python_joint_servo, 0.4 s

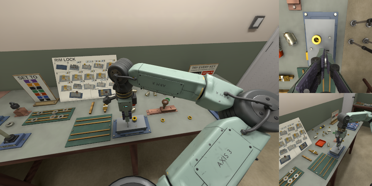R joints 72 110 -67 129 -61 94 -27, 555 -6 98, 0 0 -100, -100 0 0, 3. Torso joints 548. Base. Camera 241 -14 490, 78 -13 -61, -16 -99 0
arm.servo_j([1.253, 1.912, -1.171, 2.253, -1.060, 1.646, -0.477])
arm.gripper.move(0.003)
torso.move(0.548)
base.move(0.000, 0.000, 0.000)

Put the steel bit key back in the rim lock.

arm.servo_j([1.253, 1.901, -1.193, 2.269, -1.082, 1.630, -0.472])
arm.gripper.move(0.000)
